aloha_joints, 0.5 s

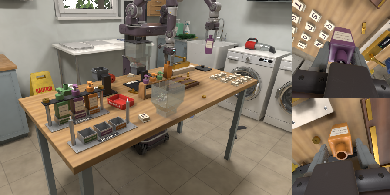R joints -23 42 33 104 1 1 -58, 343 -66 118, 0 0 -100, 98 -18 0, 63. L joints -3 40 12 78 0 50 -63, 541 161 307, 1 0 -100, -91 -41 0, 50. Torso joints 882. Base. Camera 1400 -1280 521, -67 63 -40, 67 74 3
[-0.058, 0.693, 0.212, 1.360, 0.005, 0.869, -1.091, 0.53, -0.410, 0.728, 0.576, 1.821, 0.025, 0.016, -1.009, 0.67, 0.882, 0.000, 0.000, 0.000]

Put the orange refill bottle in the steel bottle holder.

[-0.058, 0.706, 0.179, 1.385, 0.005, 0.864, -1.091, 0.47, -0.409, 0.721, 0.668, 1.735, 0.025, 0.016, -1.009, 0.67, 0.882, 0.000, 0.000, 0.000]
